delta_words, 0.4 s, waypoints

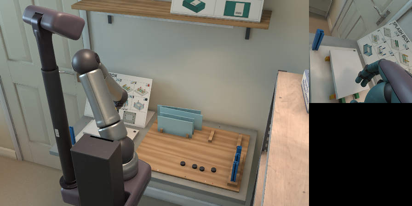R -235 990 1422, -1 100 1, -45 -2 89, 34, tips 15 22 124, 23 71 126, 6 71 125, -10 40 66, -22 39 59. Base. Camera 1202, 0 53 85, 100 1 0

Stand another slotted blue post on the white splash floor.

R right 164 down 6 near 35 cw 17 close 1t500500500i500500500m500500500r500500500l500500500
